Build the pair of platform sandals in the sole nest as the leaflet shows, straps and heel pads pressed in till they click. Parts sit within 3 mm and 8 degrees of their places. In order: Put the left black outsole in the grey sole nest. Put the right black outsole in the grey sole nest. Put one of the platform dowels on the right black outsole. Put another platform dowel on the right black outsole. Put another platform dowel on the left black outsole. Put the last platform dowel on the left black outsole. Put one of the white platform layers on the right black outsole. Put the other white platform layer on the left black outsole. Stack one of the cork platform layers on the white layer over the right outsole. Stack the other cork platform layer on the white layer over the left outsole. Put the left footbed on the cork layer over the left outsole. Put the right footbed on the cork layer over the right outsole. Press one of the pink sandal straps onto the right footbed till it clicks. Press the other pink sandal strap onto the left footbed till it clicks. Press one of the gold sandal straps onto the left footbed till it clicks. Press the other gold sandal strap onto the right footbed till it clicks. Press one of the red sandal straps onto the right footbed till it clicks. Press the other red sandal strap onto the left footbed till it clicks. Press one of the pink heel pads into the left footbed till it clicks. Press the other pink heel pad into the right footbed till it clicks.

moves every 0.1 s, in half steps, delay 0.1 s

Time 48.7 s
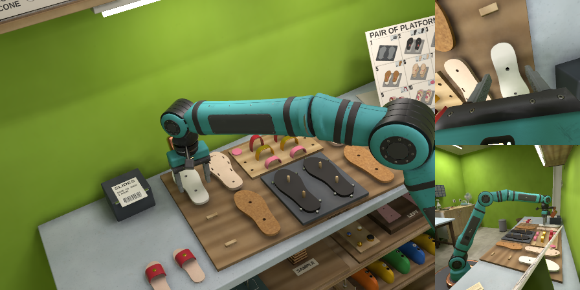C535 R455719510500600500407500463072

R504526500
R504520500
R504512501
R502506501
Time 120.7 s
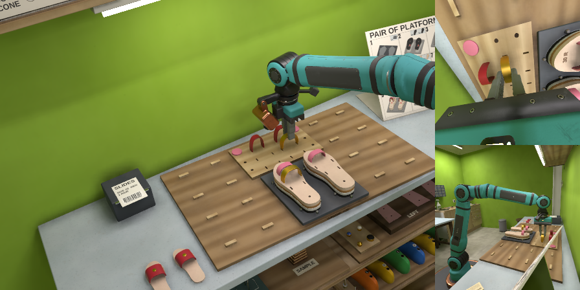C535 R529713552500600500543500410017

R540428426
R556424396
R567428377
R572438371
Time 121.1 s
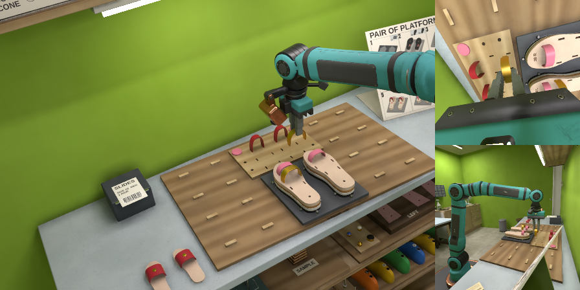C535 R535702540500600501543501410017

R568462375
R562488388
R548520412
R534542437
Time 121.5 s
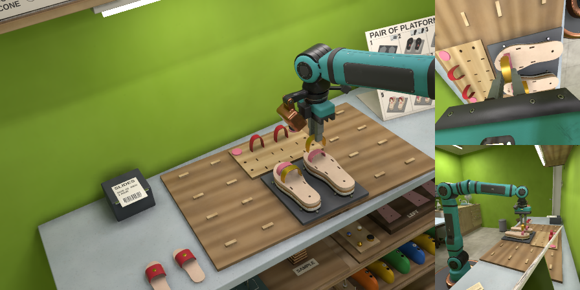C535 R546697521500600501543501410017

R520542463
R509528480
hold
hold
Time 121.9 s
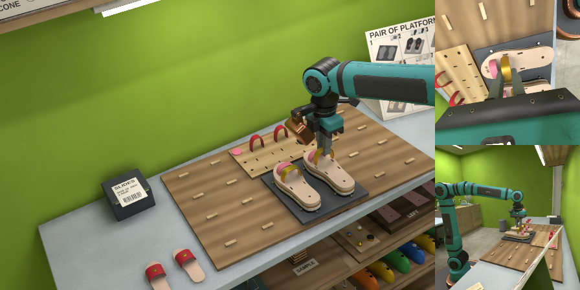C535 R549703515500600500543500410017

R503500499
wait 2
R503502499
R503504499
R503510499
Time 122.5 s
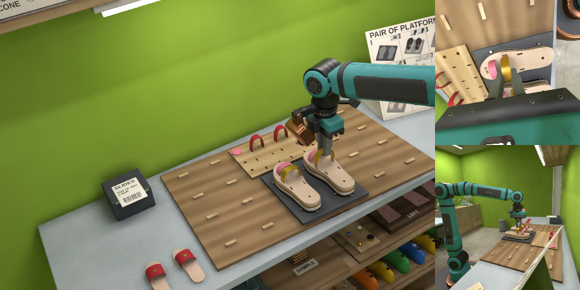C535 R549704515500600500543500410017

R501512498
R501518498
R501520498
R501522498
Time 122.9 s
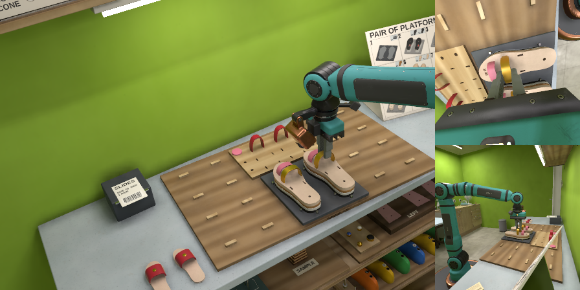C535 R549706515500600500543500410017

R501520498
R501520498
hold
R501508498
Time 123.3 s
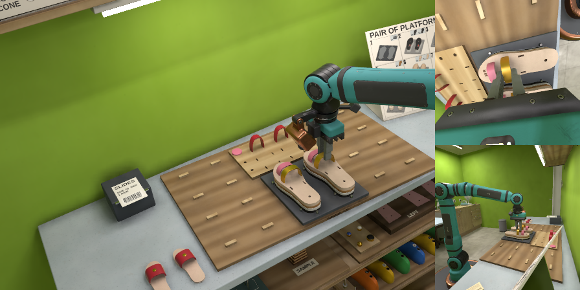C535 R549707515500600501543501410017

R501496498
R501494498
R503492499
hold
hold
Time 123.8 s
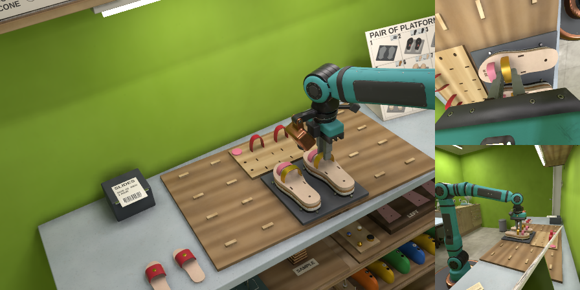C535 R549707515500600500543500410017

hold
hold
R501500498
R501504498
hold
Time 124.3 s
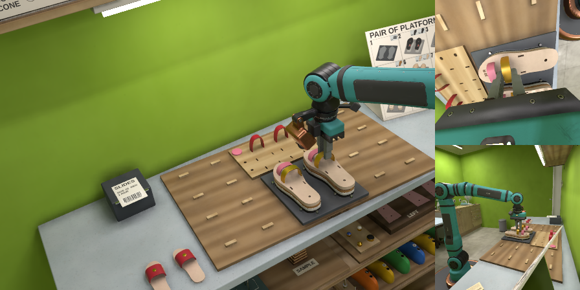C535 R549707515500600500543500410017

R501502498500498500510
R501500498500498500507
hold
hold
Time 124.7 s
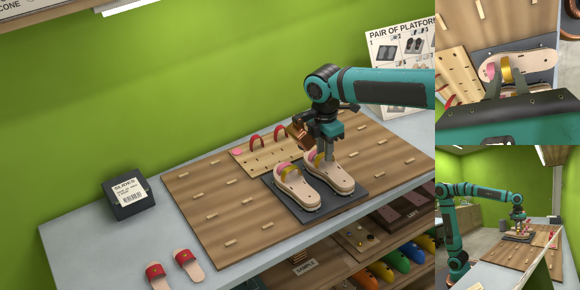C535 R549708515500600500543500410024

R501496498
R501484498
R501472498
R501468498
R499472502
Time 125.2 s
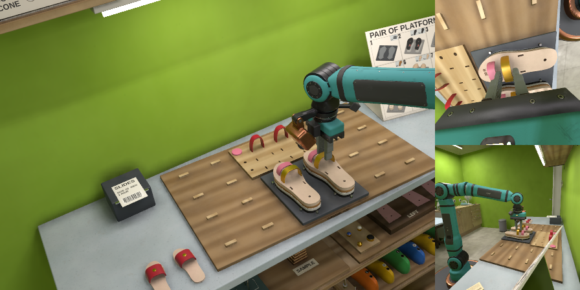C535 R549706515500600500544500410024

R490480520
R478490545500500500510
R457498584
R438504619
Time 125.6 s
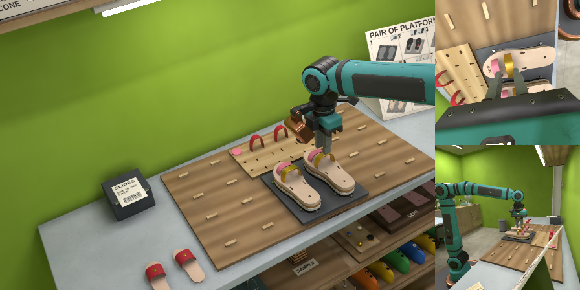C535 R548703517500600500544500410028

R425508641500502500500
R421512650
R422514649
R426516642
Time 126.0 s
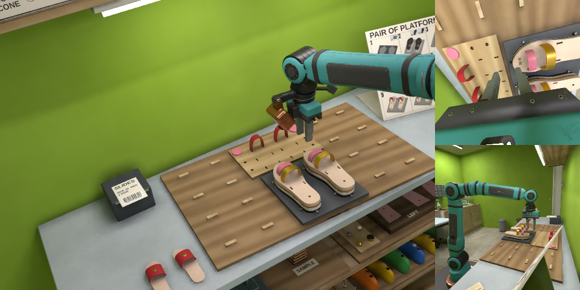C535 R537704538500600500543500410034

R437518623
R449516598
R468512562
R482508533
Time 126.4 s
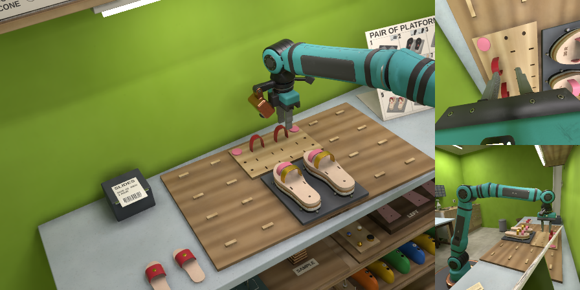C535 R525707559500600500543499410034

R494504513
hold
hold
hold
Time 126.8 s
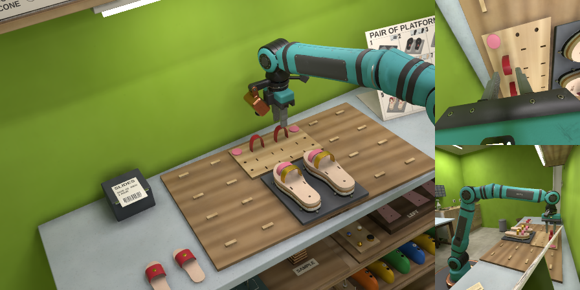C535 R523708564500600500543500410034

hold
R501508498
R501518498
R501524498
R501524498
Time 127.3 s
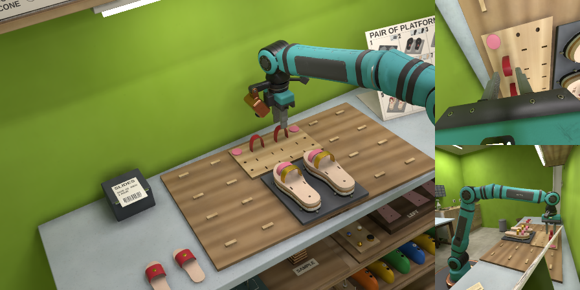C535 R523710564500600500543500410034

R501520498
R501514498
hold
R501500498500500500466
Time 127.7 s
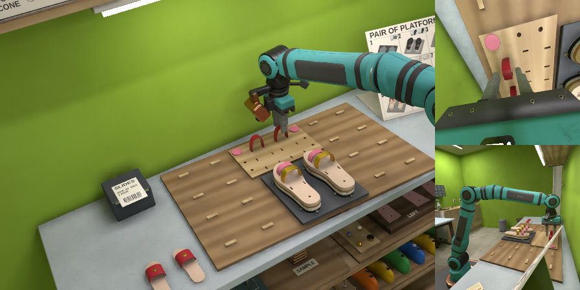C535 R523714564500600500543500410034

R501498498
hold
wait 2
R501494498
R501488498
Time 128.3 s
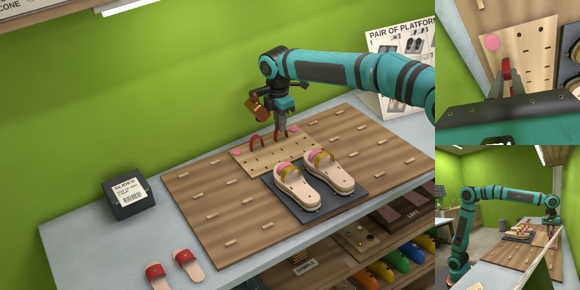C535 R523714564500600500543500410017

R501476498
R502468496
R507458486
R514452471
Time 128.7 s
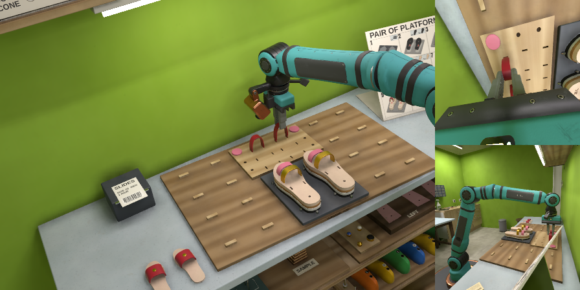C535 R523710564500600500543500410017

R528444447
R540440426
R546440411
R549438406
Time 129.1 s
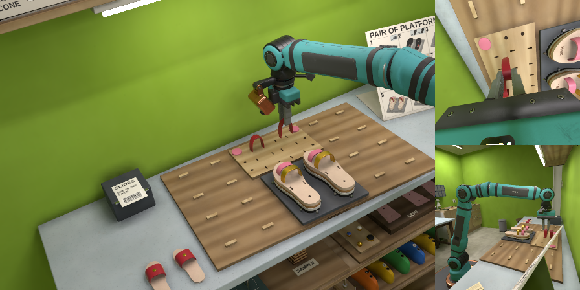C535 R528702555500600500543500410017

R549440406
R549440406
R551444407
R552450405
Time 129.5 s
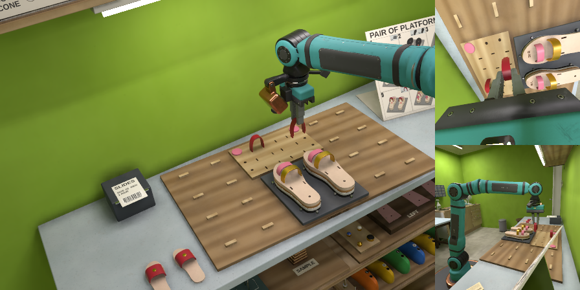C535 R535693540500600501543501410017

R552458405
R550468404
R549482406
R551496407
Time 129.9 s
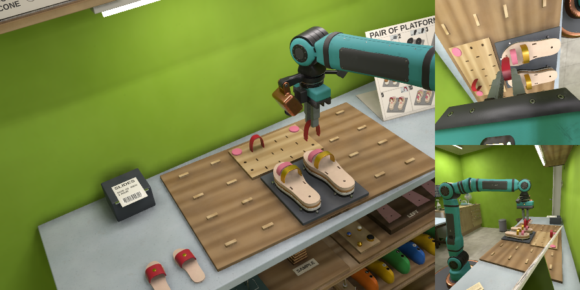C535 R544686525500600501543501410017

R548520412
R545542419
R534566437
R524578454
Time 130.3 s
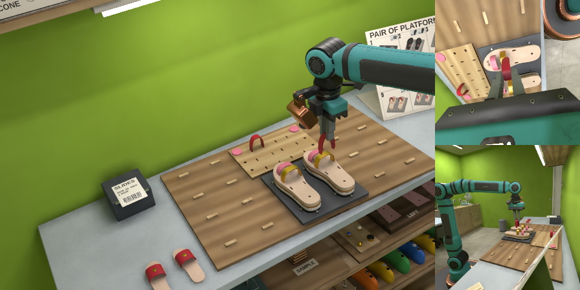C535 R551690511500600500543500410017

R515564474
R507540486
hold
hold
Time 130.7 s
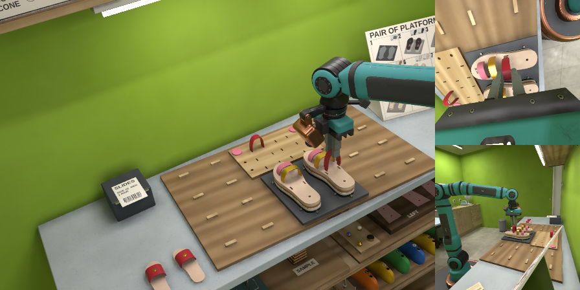C535 R553700507500600500543500410017

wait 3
R502502501
R504504502
R504510502
R503512499
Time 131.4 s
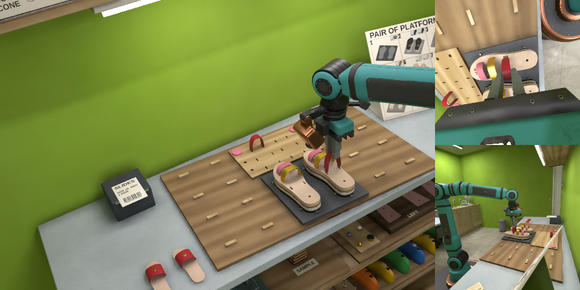C535 R553701507500600500543500410017

R501518498
R501520498
R501522498
R501520498
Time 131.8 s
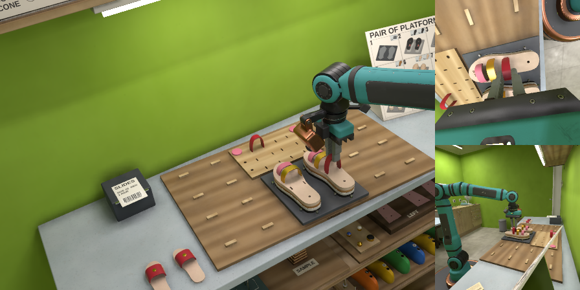C535 R553704507500600500543500410017

R501520498500498500500
hold
R501508498
R501498498
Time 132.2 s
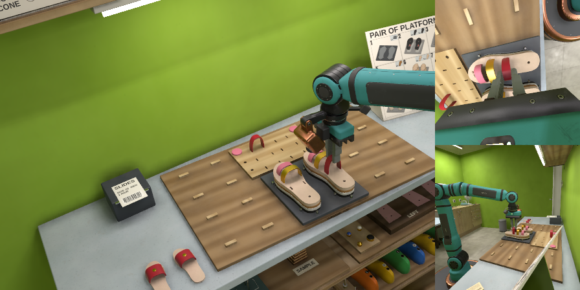C535 R554704507500600500543501410017

R501494498
hold
R503494499
R503494499
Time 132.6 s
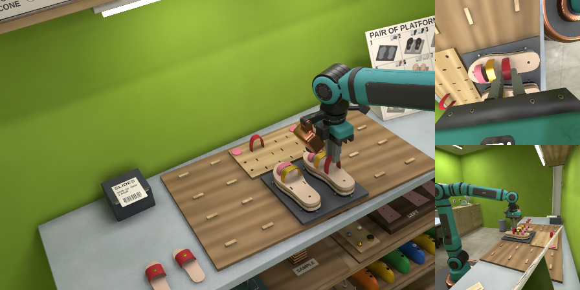C535 R553704507500600500544500410017

hold
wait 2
R501500498
R501504498
hold
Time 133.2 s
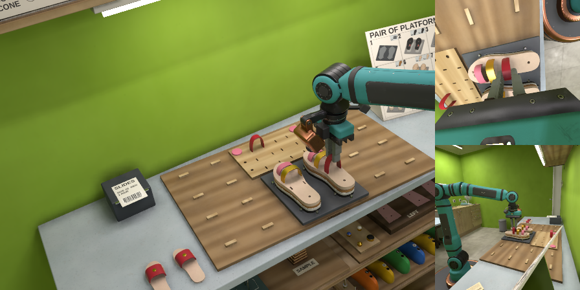C535 R554704507500600500544500410017

R501502498500500500510
R501500498500500500507
hold
hold
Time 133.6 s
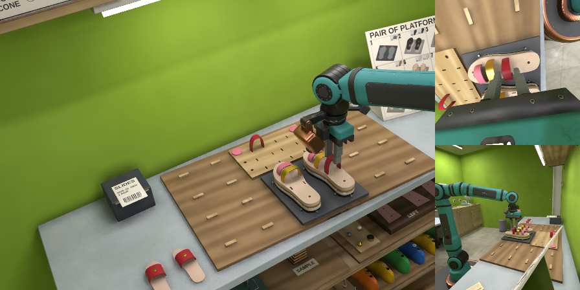C535 R553705507500600500544500410024

R503496499
R501484498
R501472498
R501468498
R499472502
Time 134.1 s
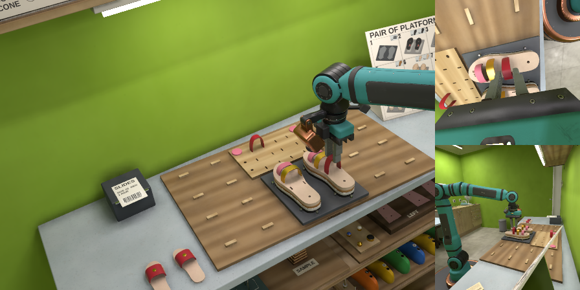C535 R553703507500600500544500410024

R484482515
R464490534500500500510
R431498564
R403504591
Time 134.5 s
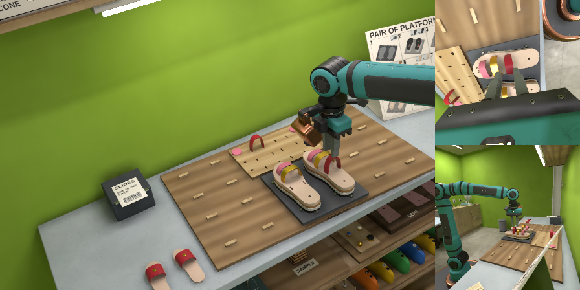C535 R551699509500600500544500410034

R385512609
R377516616
R374520617
R374520617
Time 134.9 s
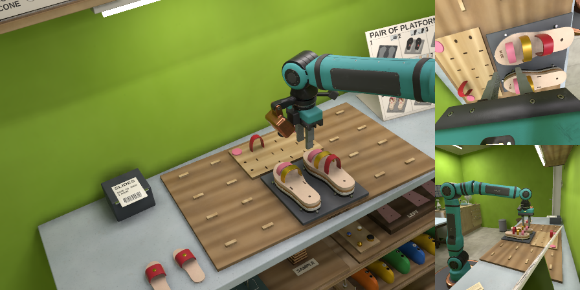C535 R534701525500600500544500410034

R376522613502502501500
R383522608
R400522592
R421520573
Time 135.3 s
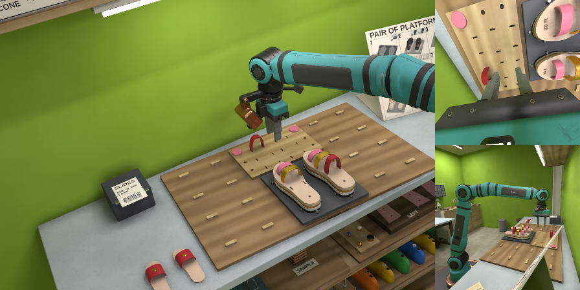C535 R514705544500600500543500410034

R449514547
R473508525
R489504510
hold
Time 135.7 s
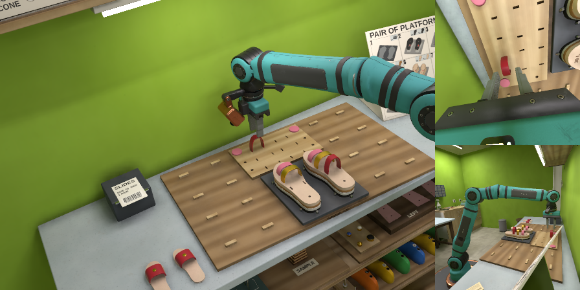C535 R503708554500600500543500410034

R500500500
hold
hold
R501506498
R501516498
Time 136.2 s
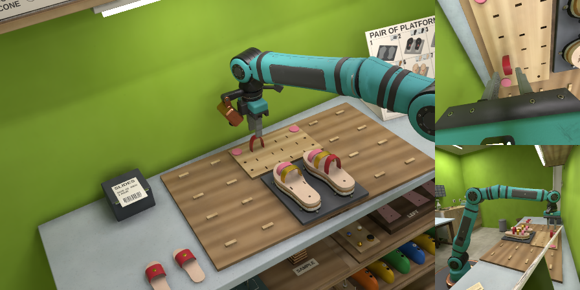C535 R503708554500600501543500410034

R501524498
R501524498
R501520498
R501514498
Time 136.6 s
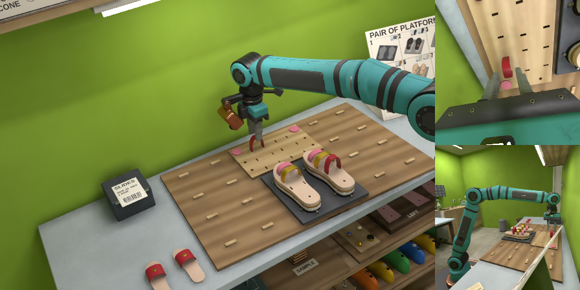C535 R503712554500600501543500410034

hold
R501500498500500500466
hold
hold
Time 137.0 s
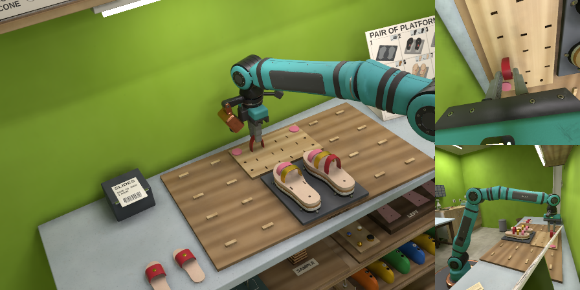C535 R503714554500600500543500410024

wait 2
R503494499
R503488499
R503476499
R502468496
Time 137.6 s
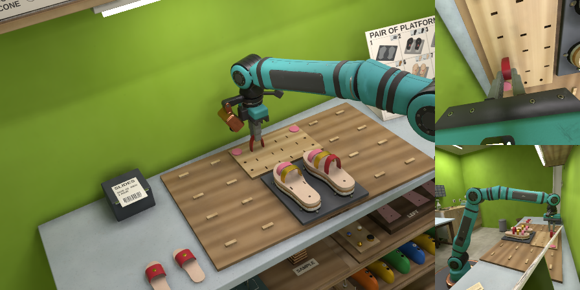C535 R503713554500600500543500410017

R507458486
R512452470
R523446447
R531442424
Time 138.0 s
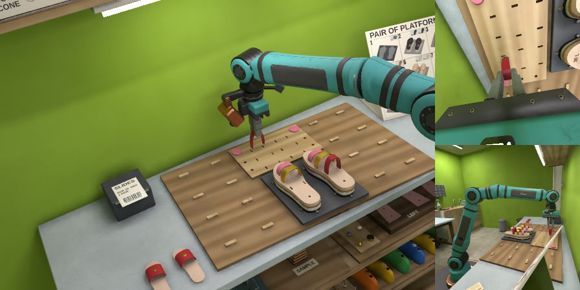C535 R504707551500600501543500410017

R538438410
R541438404
R542440402
R542442402
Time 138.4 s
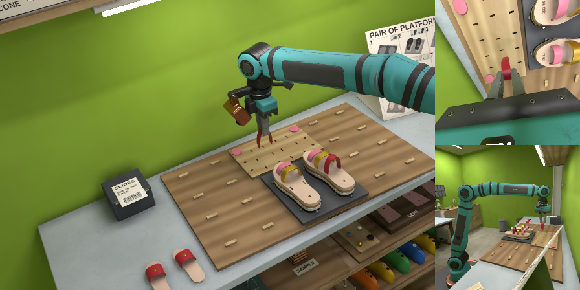C535 R510697537500600501543501410017

R544446402
R543450401
R542458402
R542466403498502499500
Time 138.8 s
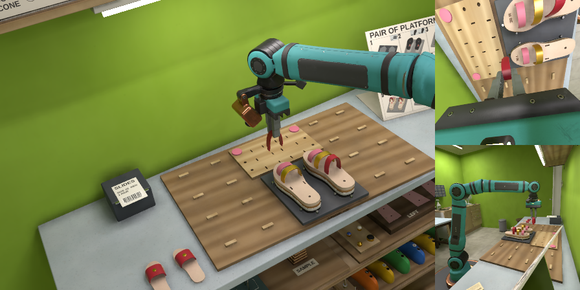C535 R516689522500600501543501410017

R542480402
R542496402
R540518409
R536540418
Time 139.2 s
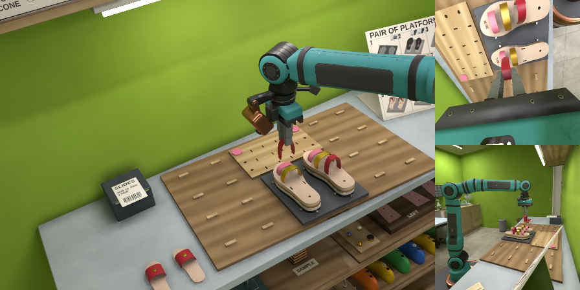C535 R523686506500600501542500409017

R530566435
R522580453
R513566473
R507540485
